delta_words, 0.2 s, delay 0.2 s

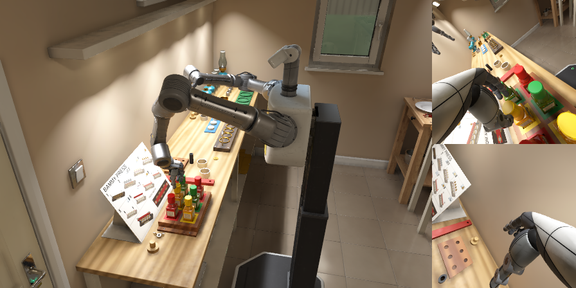R -236 752 1794, 0 100 0, -96 0 -28, 104, tips 9 -10 133, 25 112 135, 6 113 135, -11 113 131. L -183 905 1296, -1 100 0, -27 0 -96, 42, tips 14 -21 134, 26 -77 135, 7 -81 135, -11 -45 64. Base. Camera 1915, 0 48 88, 100 0 0

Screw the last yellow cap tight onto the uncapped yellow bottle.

R right 1 tipaway 0r500500500 L right 15 up 80 near 7 ccw 16 open 31t498516500i499481500m500484500r500501507 B500500500
